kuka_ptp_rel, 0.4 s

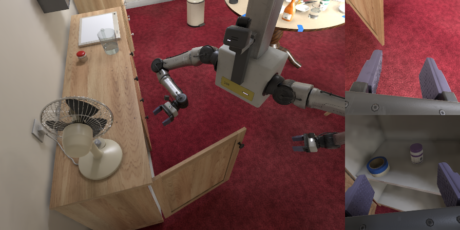R joints 36 60 -73 137 -29 -85 -89, 454 -272 256, 97 -19 -18, -19 -98 0, 94. L joints 15 105 -117 122 -148 -50 -21, 26 399 149, 41 -77 -50, -88 -47 0, 56. Torso joints 141. Camera 920 381 1301, -40 -46 -79, -69 72 -7

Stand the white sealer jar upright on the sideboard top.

R: PTP_REL {A1 2.24, A2 -2.40, A3 2.07, A4 -11.72, A5 7.23, A6 7.22, A7 1.40}
L: PTP_REL {A1 0.00, A2 -0.02, A3 -0.06, A4 0.02, A5 0.02, A6 0.00, A7 -0.07}
